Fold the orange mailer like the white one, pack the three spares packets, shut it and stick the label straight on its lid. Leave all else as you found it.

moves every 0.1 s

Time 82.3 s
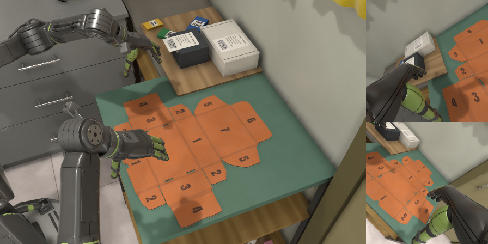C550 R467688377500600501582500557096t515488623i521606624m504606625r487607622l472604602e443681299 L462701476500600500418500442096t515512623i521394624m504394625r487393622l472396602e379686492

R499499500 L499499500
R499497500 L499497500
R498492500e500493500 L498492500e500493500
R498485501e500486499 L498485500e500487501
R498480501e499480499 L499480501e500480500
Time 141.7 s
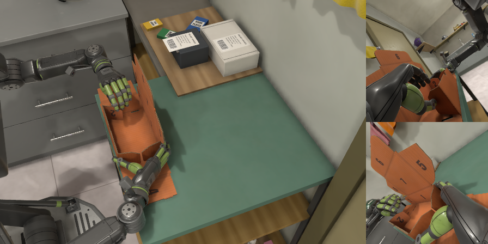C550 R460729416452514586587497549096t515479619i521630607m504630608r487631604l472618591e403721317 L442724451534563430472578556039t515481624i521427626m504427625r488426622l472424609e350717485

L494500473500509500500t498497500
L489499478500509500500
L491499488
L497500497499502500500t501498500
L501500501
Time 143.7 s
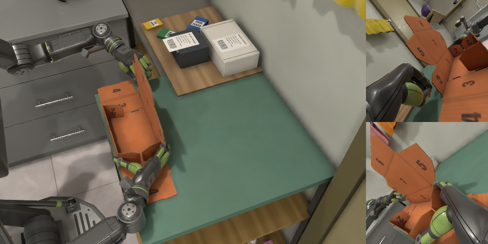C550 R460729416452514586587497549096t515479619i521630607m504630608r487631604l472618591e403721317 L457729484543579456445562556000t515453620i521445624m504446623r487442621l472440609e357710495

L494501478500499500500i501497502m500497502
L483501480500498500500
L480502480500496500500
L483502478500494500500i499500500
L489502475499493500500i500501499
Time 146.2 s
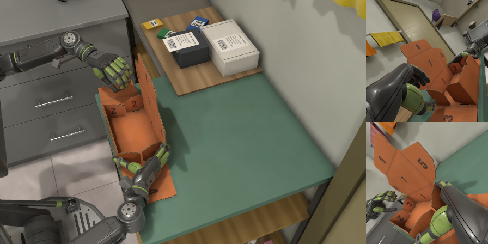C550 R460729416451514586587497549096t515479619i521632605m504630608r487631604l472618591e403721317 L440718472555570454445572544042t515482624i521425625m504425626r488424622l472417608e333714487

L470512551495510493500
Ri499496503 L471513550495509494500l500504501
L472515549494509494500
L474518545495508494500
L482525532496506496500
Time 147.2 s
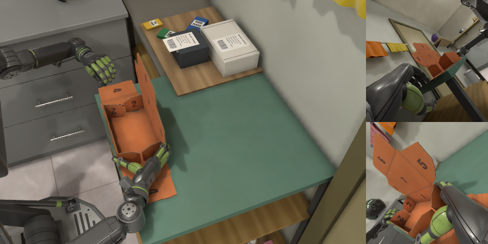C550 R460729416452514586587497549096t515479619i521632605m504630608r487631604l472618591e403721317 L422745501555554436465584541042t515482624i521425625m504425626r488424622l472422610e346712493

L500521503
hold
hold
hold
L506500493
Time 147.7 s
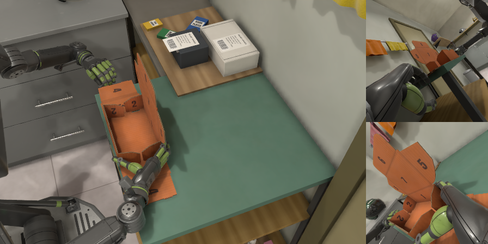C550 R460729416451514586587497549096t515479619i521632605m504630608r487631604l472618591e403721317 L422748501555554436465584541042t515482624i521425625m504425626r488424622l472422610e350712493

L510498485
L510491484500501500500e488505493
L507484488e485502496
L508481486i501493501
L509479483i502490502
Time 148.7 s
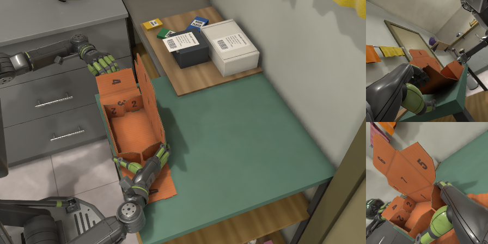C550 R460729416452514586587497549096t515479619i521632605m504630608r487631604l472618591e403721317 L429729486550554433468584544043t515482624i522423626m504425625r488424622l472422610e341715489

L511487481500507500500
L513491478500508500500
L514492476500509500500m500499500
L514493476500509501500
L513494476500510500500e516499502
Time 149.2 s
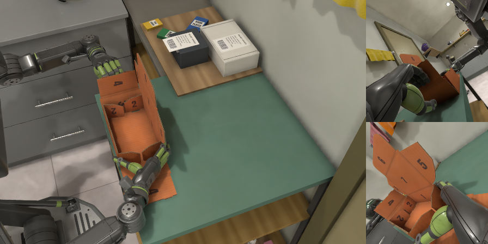C550 R460729416452514586587497549096t515479619i521632605m504630608r487631604l472618591e403721317 L435724473539554426475584548042t515482624i521426625m504424625r488424622l472422610e348715488

L513493477500510500500m501500500
L513491478500509500500
L513489477500507500500i500498501
L512490477502504501500
L510495482510501504500
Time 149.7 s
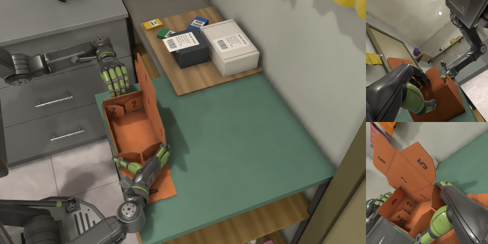C550 R460729416452514586587497549096t515479619i521632605m504630608r487631604l472618591e403721317 L440719461528557423481582554041t515482624i521427625m504425625r488424622l472422610e356715488

L509500486518500507500i501496501m499500500
L508503490524500509500
L506505492527500511500
L505505493527500511500i500501499m500499501
L504507493527500510500
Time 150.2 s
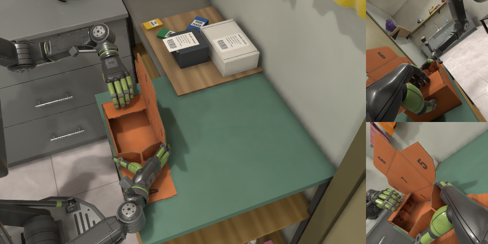C550 R460729416452514586587497549096t515479619i521632605m504630608r487631604l472618591e403721317 L442722457515590458470544584042t515482624i522424626m504425625r488424622l472422610e359709496

L504509493527500510500
L504510494526499510500m500499501
L503508498516499506500m500499501
L502504501505500502500m500499501
hold
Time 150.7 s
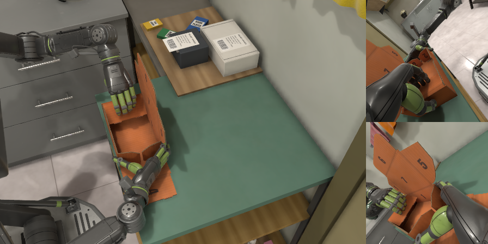C550 R460729416451514586587497549096t515479619i521632605m504630608r487631604l472618591e403721317 L442725456505599487466514593043t515482624i521425625m504424626r488424622l472422610e366704500

L501502501
L501503501501500501500t500495500i500504500r500505500l500504500
L501509501507500504500m500501500
L502515501513500506500t501500500i500501500r500505500l500504500
L502518502513500505500t501494499i499502500m500503499l500503500
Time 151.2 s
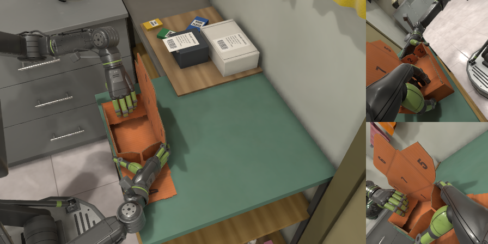C550 R460729416451514586587497549096t515479619i521632605m504630608r487631604l472618591e403721317 L442728456500600500465500594038t515479624i521428625m504424626r488430621l472427610e369703500

L501517503509501504500
L500514503505501503500t500494499i500502500m500503499l500502500
L500511503t500496500i500503500m500503500r500501500l500502500
L499509503500500499500l500502500
L498506503500500497500t500496500i500503500m500503500r500502500l500502500
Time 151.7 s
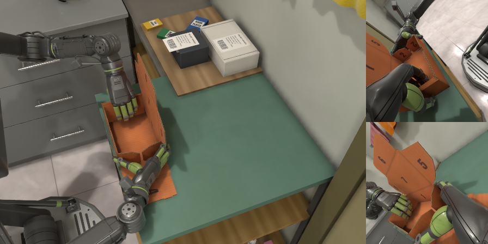C550 R460729416451514586587497549096t515479619i521632605m504630608r487631604l472618591e403721317 L442734457499600507466493594028t516473624i521430625m504429625r488431621l472430610e370703500

L498503503501501497500t500494499i500504500m500503500r500501500l500503500
L498502502501502496500t500493498i500505499m500504499r500501500l500503500
L497501502500501495500t500492498i500506499m500504499r500501500l500503500
L497501502498501495500t501492498i500506499
L497500501496502494500t502492498i500506499m500503500r500501500l500502500
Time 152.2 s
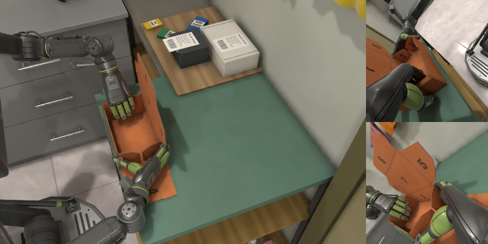C550 R460729416452514586587497549096t515479619i521632605m504630608r487631604l472618591e403721317 L440734458508599507467496594017t514467623i521435625m504434624r488433621l472434610e365703501

L497499501495502494500t502492498i500506499m500503500r500502500l500502500
L496499501494502494500t503490498i500507499m500503500l500502500
L497499501494503493500t503490497i500507498m500503499l500502500
L497499501495503493500t504488497i500508498m500503500r500502500l500503500
L496499500495503494500t504487496i500508497m500503499
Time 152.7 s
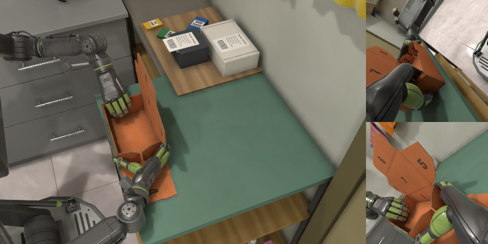C550 R460729416452514586587497549096t515479619i521632605m504630608r487631604l472618591e403721317 L439734459521598498471508595008t514462622i521440624m504438624r488435621l472437610e356704502

L496498500494503494500t504487496i500508498m500503500r500502499l500502500
L496498500495503494500t505486495i500507498m500503499r500502499l500502500
Lt506485494i500509497m500503499
L498499499498501499500t506484494i500511497m500504499l500502500
L499499499t506483493i500512496m500505499r500501500
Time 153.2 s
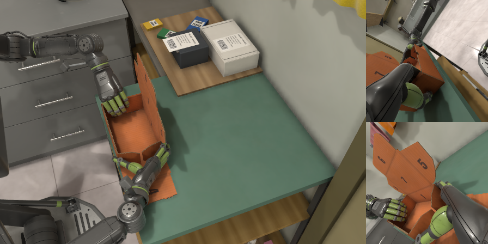C550 R460729416451514586587497550096t515479619i521632605m504630608r487631604l472618591e403721317 L438734459528596492475515596005t514460622i521441625m504441624r488438620l472440610e351704502

Lt506482493i499512496l500502500
Lt506480492i499514495m501506498l500503499
Lt507478491m501506498r500501500
Lt507477489i500515494m500507497
Lt507475489i499516494m500508497r500501500
R498511502t500509505i500498502m500494506r500494505l499495505 Lt507474488i499517493r500502500
R501497501m500488510r500488510l499490509 L499501499t508473487m501508496
R504482496m500491508r500488510l499489509 L499503499
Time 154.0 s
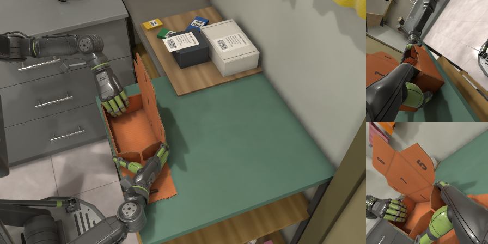C550 R461728416451514586587498549096t515479619i521630606m504626614r487625610l472615594e403721316 L439734459528596492475515596003t515460623i521442625m504442624r488441620l472441609e351704502

R509478482t501515505i500496502m500501497r500499500l499504496 Li499518492m500509496r500502500
R511484467t501518506i500497502r501502498l499507493
R504486461t500514504i500496503m500502497r501500499l499506495
R494481466500500503500t500509503i500495504m500498502r500499501l500499501
R493470485499500509500t500507502m500497503e503483472 Lt508472486r500502499
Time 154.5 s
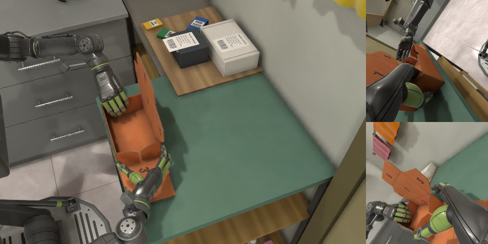C550 R462717399451510587587503549096t515499626i521624611m504625612r488623611l471618591e402716305 L438734459528596492475515596003t515460623i521442625m503442624r488441621l472441609e351704502

R497461505499500516500t500496499i500493506m500492507r500490507l501490508e520481478
R501460521498500518500i500491507m500489508r500488508l500489509e531484489
R500466531498500517500i500491507m500488508r500487508l500489508e534488500
R492478543499501511500i500490507m500488507r500488505l500490506
R483491552t500497499i500490506m500489505r500489503l500496503
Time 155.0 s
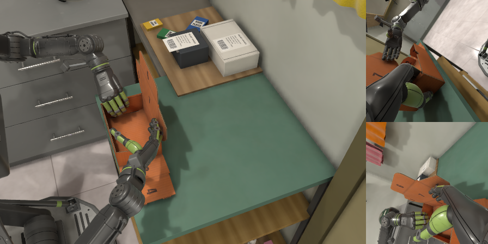C550 R460700416450499587584526548096t515494625i521612621m504609623r488606621l472603603e416709301 L438734459528596492475515596003t515460623i521442625m503442624r487442620l472442609e351704502

R478497557i500488506m500489503r500496501
R478498557t500497500i500494503m500496501r500497500
R478499557i500497501m500496500l500499501e498524552
R478499556i500496500
R481501551500501500500t500503501i500499500m500499500l500497501
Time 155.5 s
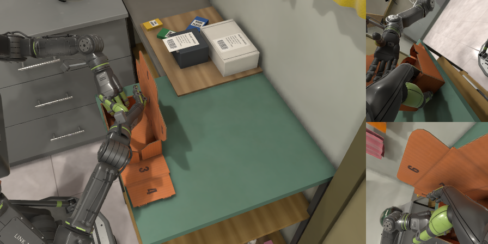C550 R448699447450498587583526549093t515491624i521598627m504600625r488601622l472601604e419719326 L438734459528596492475515596003t515460623i521442625m503442624r487442620l472442609e351704502

R484503544t500509502i499500500m500499500
R485506537t500502500i500503498e492507534
R487507530t500503501i500504499m500498500e499501524 Lt509473486m501510495
R493505517t500507501i501500500m500497500e502499512
R498501505t500498499i501503498m500501500
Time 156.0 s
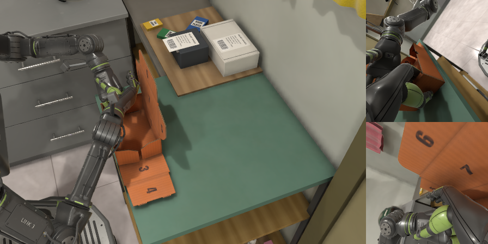C550 R442702463450499587584526548084t515500626i521599626m504598625r488601622l473597606e417722343 L438734459528596492475516596003t515460623i521442625m504442624r487442620l472442609e351704502

Ri500501499
hold
hold
Rt500499500
R500500498
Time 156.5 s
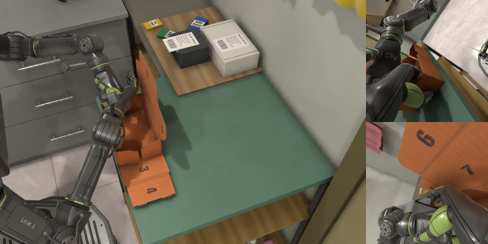C550 R443702463450499587584526548092t515493624i521600625m504600625r488601622l473597606e417722343 L438734459528596492475516596003t515460623i521442625m504442624r487442620l472442609e351704502

hold
R501499498
hold
R500499499
hold
R499503500 Lt509474488l499501500
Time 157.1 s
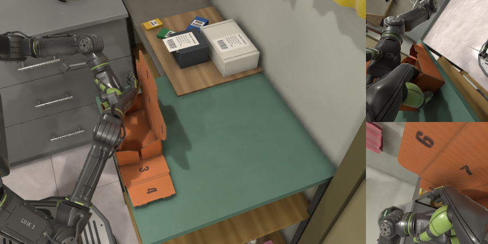C550 R443702463450499587584526548092t515493624i521600625m504600625r488601622l473597606e417722342 L438734459528596492475516596003t515460623i521442625m504442624r487442620l472442609e351704502

R498510500
R498514500
R498514499l500502499
R499514498 L499503499
R499513498l498502499 L499504499t509475488i499517493l499501500
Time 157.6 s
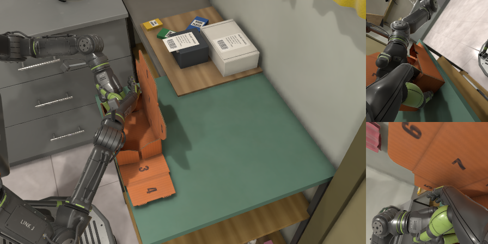C550 R443708463451499587584525548092t515493624i521600625m504600625r488601622l477596606e417722341 L438734459528596492475516596003t515460623i521442625m504442624r487442620l473442609e351704502

R499516498
R499519498 L499505500
R499519498
R499517499l488509497
Rl485510496 L499505500
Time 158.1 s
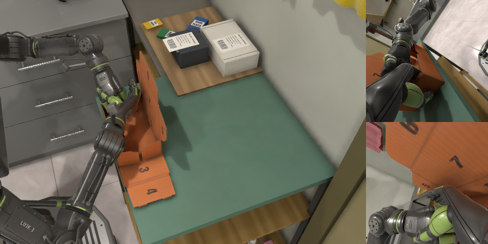C550 R443710462451499587585521548092t515493624i521600625m504600625r489602621l485593606e418721339 L439734459529595492475515596003t515460623i522442625m504442624r487442620l472442609e351704502

Rr498498500l483512496
Rl482512495
Rr498497501l481513495 Lt508482493i498514495m501509496r500501500
R500516499r498497501l479514494 Lt508486495i498511496m501508496r501500500
Rr498496501l478514493 Lt507489497i498509497m500507497
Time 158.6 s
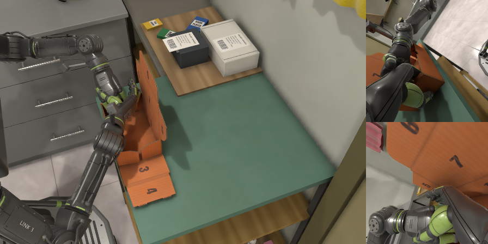C550 R442710462451499587585521548092t515493624i521600625m504600625r488603621l484594606e418722339 L438734459529595492475515596004t515461623i521442625m505442624r488441621l472442609e351704502

Rr497495501l477515493 Lt506491497i499508497m500505497
Rr498494502l476516492 Lt505492498i499506498m500504498r500499500l500501500
Rr498493502l475516491 Lt505494498
Rl474516491 Li500505498
Rr499492502l473515491 Lt504495499m500503499r499499501
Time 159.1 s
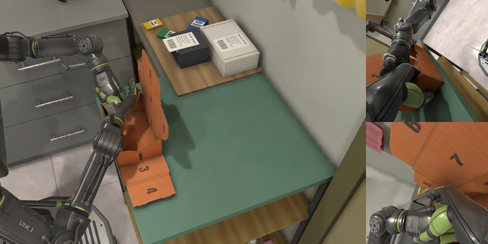C550 R442710462451499587585521548092t515493624i521600625m504600625r486605621l482596606e418722339 L438734459529596492475515596005t515462623i520441625m504442624r488440621l472442610e351705502

Rr500491502l473516490 Lt504495499
Rr501495501l473516490 Li500505499
Rr501496501l473516489 L500504500t504496499r500501500
Rr501496501 Ll501501500
Rl475516488
